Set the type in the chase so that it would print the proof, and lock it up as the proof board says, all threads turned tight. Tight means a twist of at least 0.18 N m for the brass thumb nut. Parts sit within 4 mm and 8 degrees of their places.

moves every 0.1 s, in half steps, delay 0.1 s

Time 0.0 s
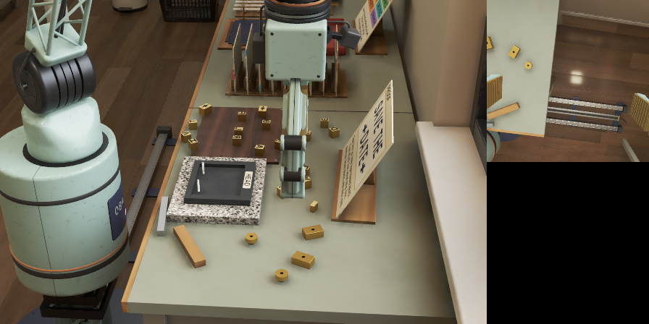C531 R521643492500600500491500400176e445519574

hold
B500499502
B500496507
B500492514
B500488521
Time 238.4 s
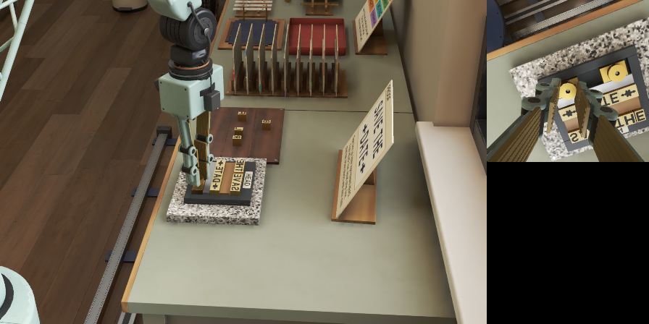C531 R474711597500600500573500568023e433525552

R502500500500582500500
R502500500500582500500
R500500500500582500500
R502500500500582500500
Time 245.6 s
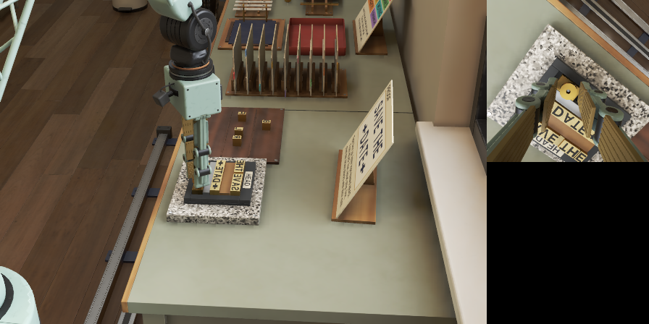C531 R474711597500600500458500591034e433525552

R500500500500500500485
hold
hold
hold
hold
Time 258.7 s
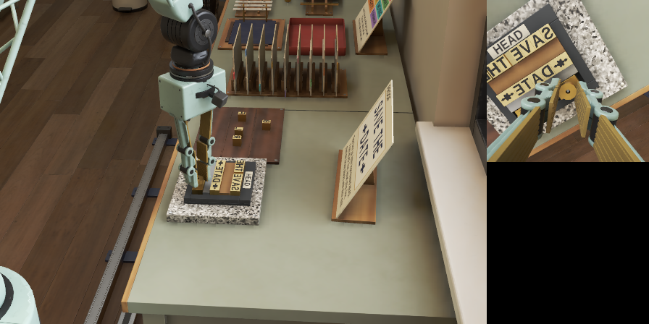C531 R474711598500600500429500430033e433525553

hold
hold
R500476498
R497448496500502498519
R490414489
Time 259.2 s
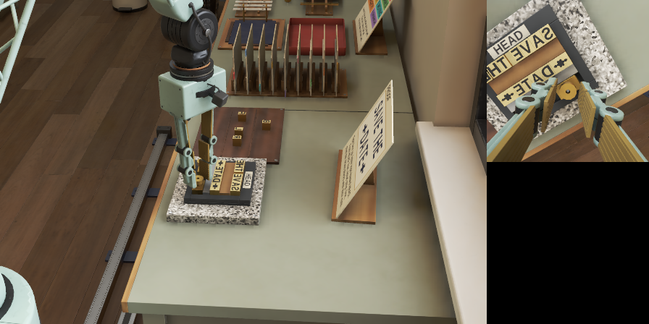C531 R474708597500600500428500430034e430523549

R484394484500500500538
R481380478
R481384478498500502525
R486412484
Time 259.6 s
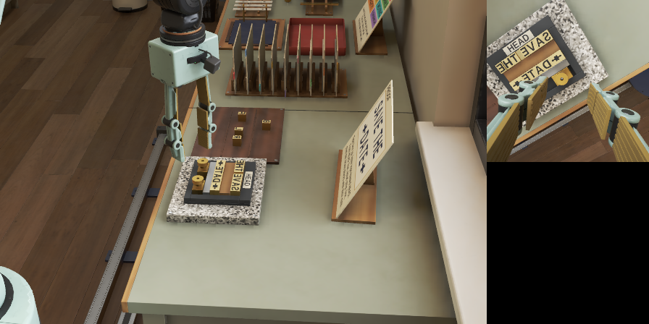C531 R471684594501600501428502430076e414512532

R490442489
R495474495
R498492498
hold
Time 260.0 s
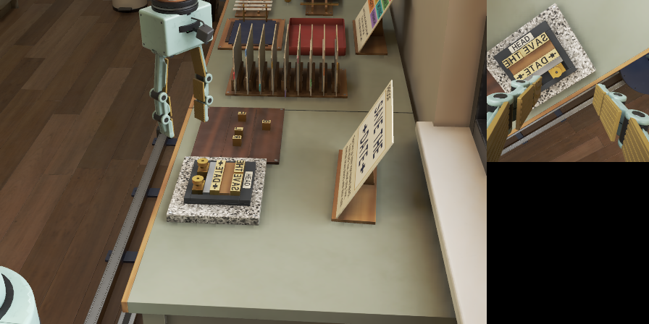C531 R469673591501600501428501430080e410509527

hold
hold
hold
hold
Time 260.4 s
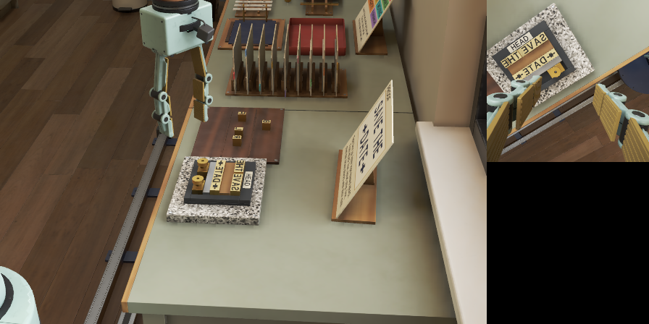C531 R469674592500600500428500430080e410510527

hold
hold
hold
hold
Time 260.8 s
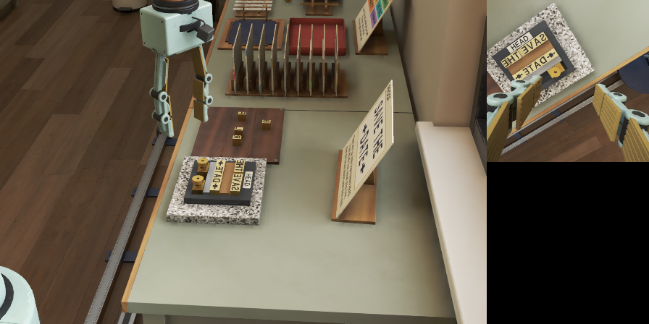C531 R469674592500600500428500431080e410510527

hold
hold
hold
hold
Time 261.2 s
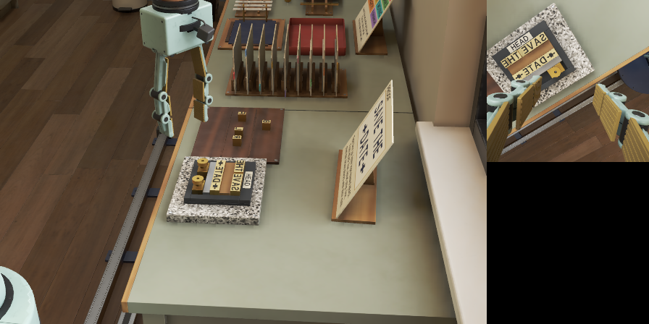C531 R469674592500600500428500431080e410510527

done
